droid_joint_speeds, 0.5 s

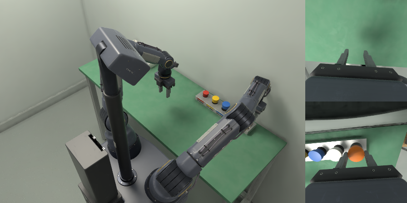R joints -4 64 10 43 -30 78 15, 659 -148 938, 0 0 -100, 2 -100 0, 52. L joints -12 17 -11 110 -21 56 14, 408 237 992, 0 0 -100, 2 -100 0, 47. Torso joints 531. Base. Camera -303 -534 2002, 44 54 -72, 76 -65 -2

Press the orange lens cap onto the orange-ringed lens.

[0.00, 0.01, 0.00, 0.00, 0.00, 0.00, 0.00, 0.62, 0.00, 0.00, 0.00, -0.01, 0.00, 0.00, 0.00, 0.57, -0.001, 0.000, 0.000, 0.000]
